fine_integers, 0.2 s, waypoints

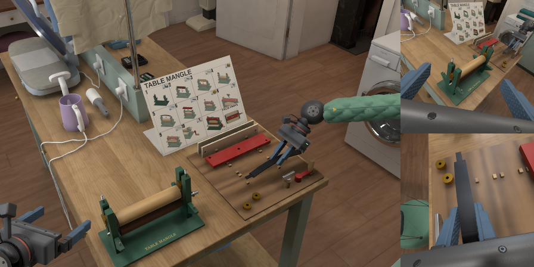R 691 -274 97, 3 71 -71, 100 -4 0, 24. L 630 470 364, 53 -76 -37, -82 -58 0, 110. Base. Camera 1 536 1032, 64 -45 -62, -58 -81 -1
69075,-27419,9722,-18032,-17260,-7451,2365,62973,47049,36434,19936,-10319,13467,11000,0,0,0

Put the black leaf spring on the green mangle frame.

69057,-27490,13199,-18049,-17273,-7470,0,62925,47068,36468,19924,-10319,13527,11000,-18,53,-1
